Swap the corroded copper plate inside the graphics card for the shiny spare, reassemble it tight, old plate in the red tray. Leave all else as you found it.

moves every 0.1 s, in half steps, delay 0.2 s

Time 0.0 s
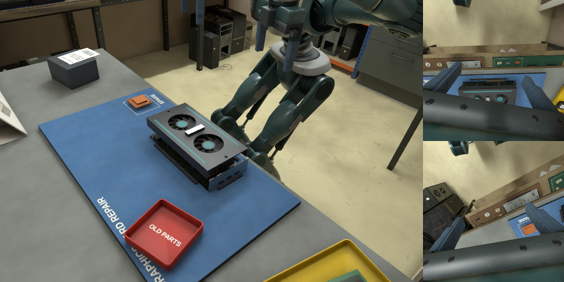C538 R490580509499600500542500409110e478536582 L542577431499600499542500409110e614547431

hold
L498500500500502500500
L492500502502506502500
L482502508502514502500
L470504514504524504500
L458508520508536508500e474490496
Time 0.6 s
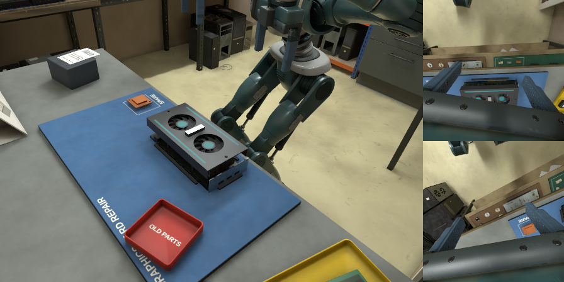C538 R490580509499600500542500409110e478536582 L541577431499600500540500408110e613547431

L446510527510544510500e468492494
L434514535510552512500e458490494
L424516545512560516500e450492495
L417520557516566520500e446496495
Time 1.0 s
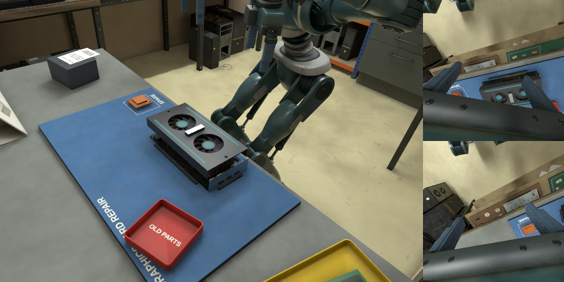C538 R490580509499600500542500409110e478536582 L533578436495600506517506402110e608544430

L413524565518568524500e440502495
L409528573518568528500e434510495
L411530581520566530500e434520495
L413530587522564534500e434526497
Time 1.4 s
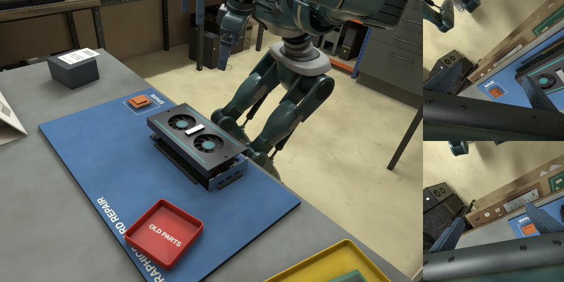C538 R490580509499600500542500409110e478536582 L516582447488597520469516406110e596543429

L421528585524558536500e440534499
L427526583524552536500e442540501
L437522577522544534500
L445518571520536532500
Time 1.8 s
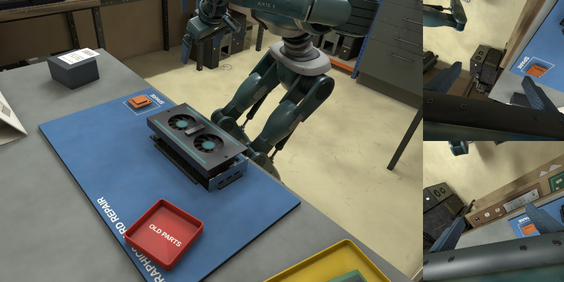C538 R490580509499600500542500409110e478536582 L498589465481588543427516434110e582548428

L457514560518528528500
L468510544514520524500
L478508530510512518500
L486504518506506510500
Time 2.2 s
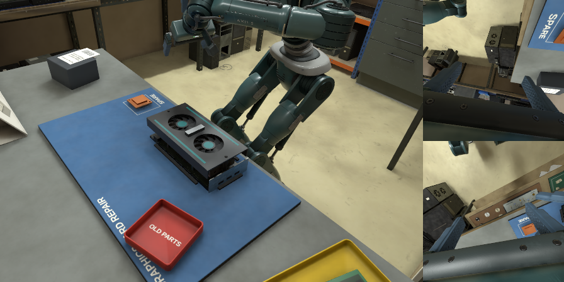C538 R490580509499600500542500409110e478536582 L485593481477575562408505461110e572556429

hold
hold
hold
hold
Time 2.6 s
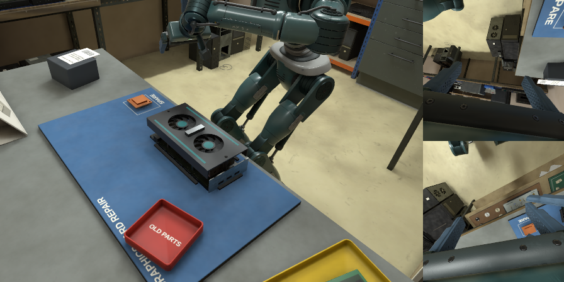C538 R490580509499600500542500409110e478536582 L483594485475571566406500465110e570559430

B501503501
B503506503
B505510505
B506513506
B507516507
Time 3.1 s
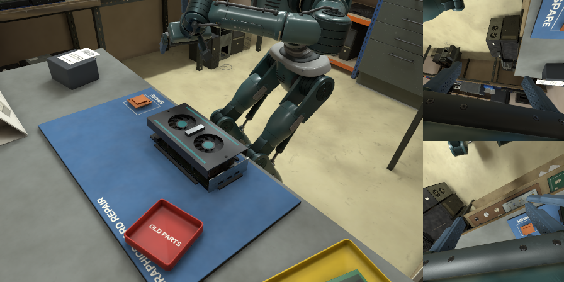C538 R490580508499600499543500410110e478536581 L483594483475571566407500464110e570559429

B508519508
B510521509
B511524511
B512527512
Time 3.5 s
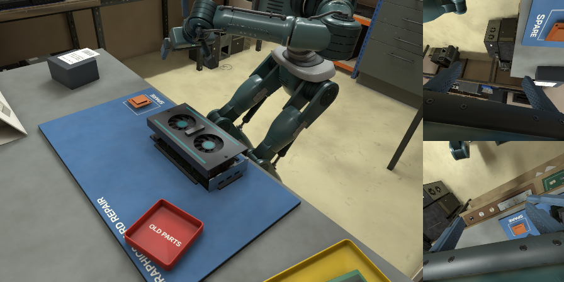C538 R491580497499600499545500411110e477536571 L485594472473571565408500462110e573559421

B513530513
B514532514
B515533515
B515535516
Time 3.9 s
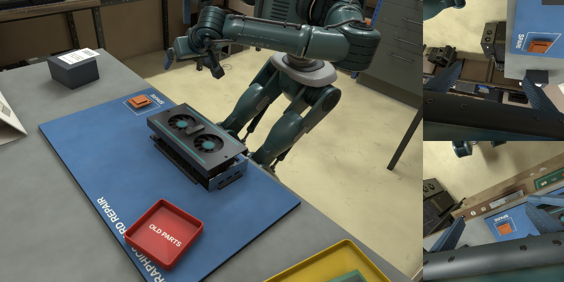C538 R494580483499600499548500412110e477536555 L488594458471571565409500459110e578559409

B516537517
B516538517
B517539518
B518540518
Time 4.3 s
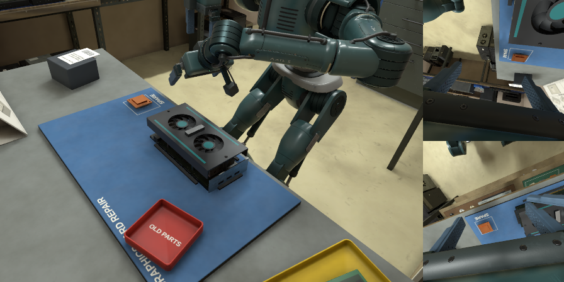C538 R498580460499600500552500415110e478536534 L494594435468571563411500454110e586559393

B518540518
B518541518
B518541518
B518541518
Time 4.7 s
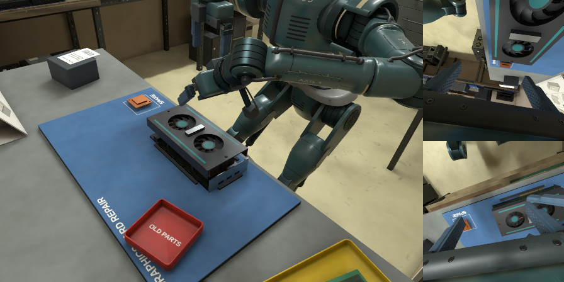C538 R504580438499600499557500418110e480536511 L501594412464571561414500450110e595559375

B517540518
B517539518
B517538517
B516537517
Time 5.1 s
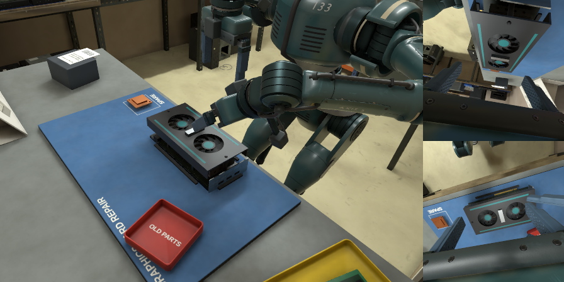C538 R512580415499600499561500421110e484536486 L510594389461571559416500445110e606559357

B515535516
B515533515
B514531514
B513530513
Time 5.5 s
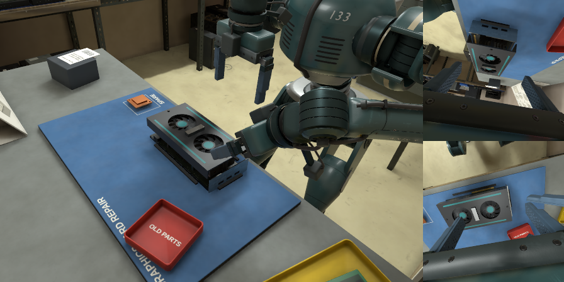C538 R519580395499600499565500424110e488536465 L519594369458571557419500441110e616559341

B512527512
B511524511
B509521510
B508518508
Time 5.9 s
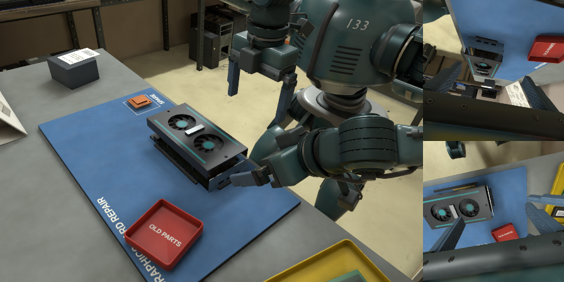C538 R526580379499600499568500426110e492536447 L527594354456571556422500438110e625559329

B507515507
B506512505
B504509504
B502506503
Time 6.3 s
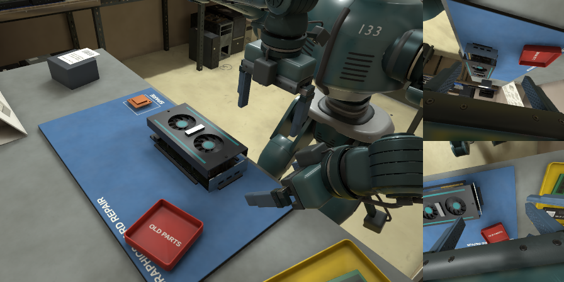C538 R530580371499600499569500428110e495536436 L531594345455571555423500436110e631559322

hold
hold
hold
R492506506500500500460 L496506510500500500460
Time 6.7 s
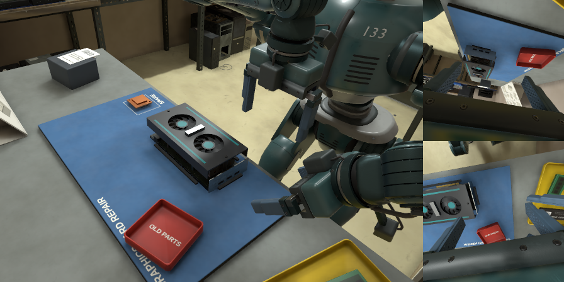C538 R532580367499600499570500428110e496536432 L533594342455571554423500436110e633559319

R484512516500502500460 L490514524500500500460
R468522530500504500460 L480530548500500500460
R454532544500504500460 L471542570500500500460
R443542557500502500460 L463552588e458508500
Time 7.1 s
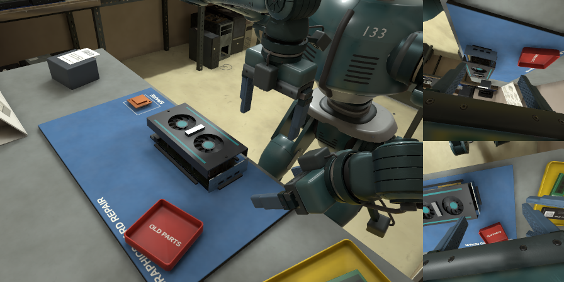C538 R529582370499600499569500428095e494537434 L532596345454571554424500436091e633559319

R433548563500502500460 L459558598e446506503
R431548565500502500461 L463554590e446506505
R431550567500504500500 L467548580500502500500
R433550567 L477532556
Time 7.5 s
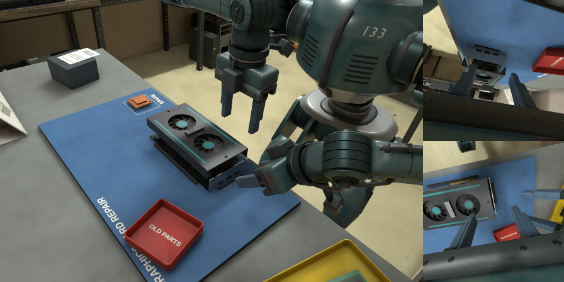C538 R519589380499600499568500427063e485542447 L525605362455571554423500436059e624561319

R433548565502504500500 L486520534
R441544559e481522572 L494510514
R449538551500504500500
R462526534
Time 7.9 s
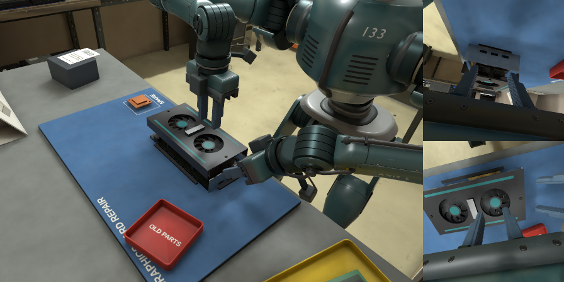C538 R503601396499600499566500425033e477549464 L519613375455571555423500436055e615563321

R476516522
R490508510
hold
hold
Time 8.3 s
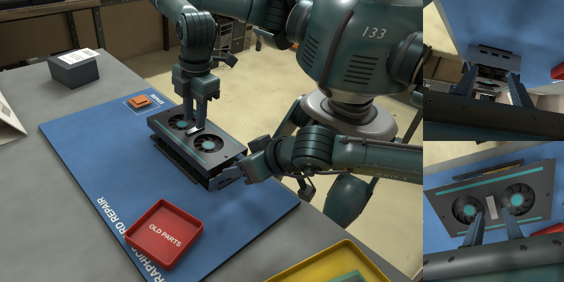C538 R496606403499600499565500424033e475552475 L519614375455571555423500436055e615563321

hold
hold
hold
R498498498
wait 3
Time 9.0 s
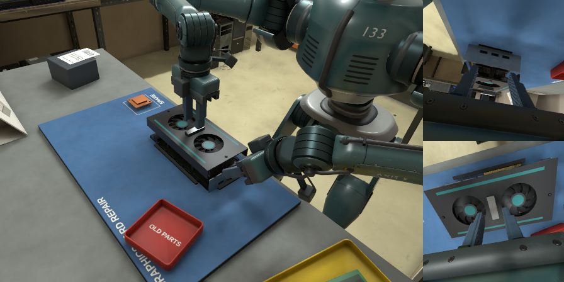C538 R495606403499600499565500424033e475553475 L519614375455571555423500436055e615563321

R504508502 L496506506
R506516504502502500500 L490514512
R504524504 L484524518
R502528502500500500500 L482530520
R500526500 L484526518
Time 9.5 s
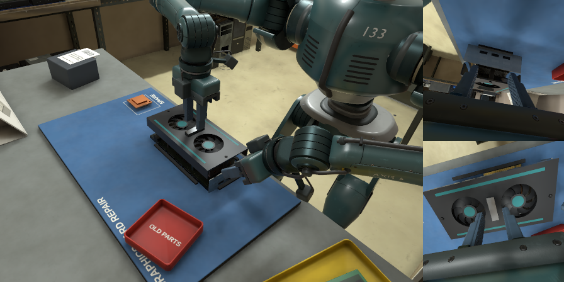C538 R496608403499600500564500423033e475553475 L518615376455571555423500436055e613564321

R500518500 L488518514
R500510500 L492514512500500500500
hold
hold
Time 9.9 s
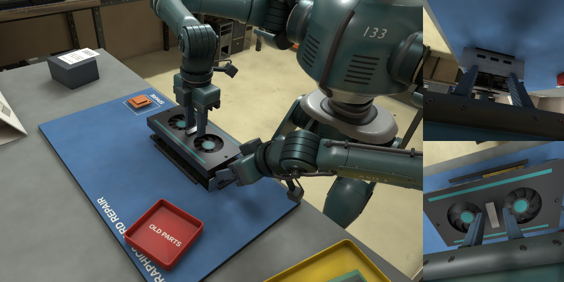C538 R496612403499600500564500424033e475555475 L516619379455571554423500436055e610565322

R498502500500500500467
hold
hold
hold
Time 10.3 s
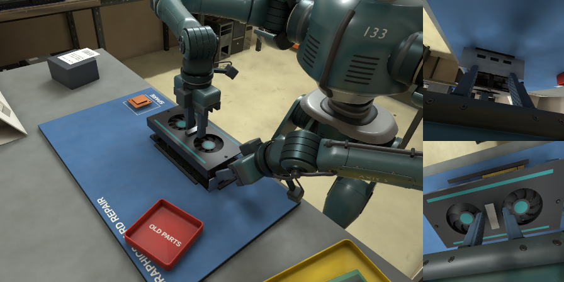C538 R497613403499600500564500423033e475556475 L516619379454571554423500436055e610565322

R498500500
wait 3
R500496498 L490516512
R500492498 L490516514
R500488498
R500484498 L490518514
R500478498
